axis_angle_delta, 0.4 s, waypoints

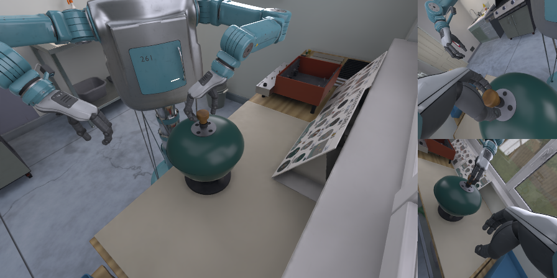R 481 -240 1141, -1 0 -100, 52 85 0, 39, tips 15 20 125, 24 73 125, 6 74 125. L 456 62 1104, 0 1 -100, -2 100 1, 47, tips 16 -16 124, 24 -78 126, 7 -78 126. Base. Camera 962 -100 1492, -69 24 -68, 37 93 -5

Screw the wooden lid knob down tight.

right position: 0.1 0.0 0.0; rotation: -0.42 -0.91 0.09 0.8; gripper: 3.9; thumb: 0.0 0.1 0.0; index: 0.0 0.0 0.0; middle: 0.0 0.0 0.0
left position: -0.3 -0.1 0.0; rotation: -0.01 0.00 1.00 45.3; gripper: 4.8; thumb: 0.0 0.1 0.0; index: 0.0 0.0 0.0; middle: 0.0 0.0 0.0
base: 0.0 0.0 0.0
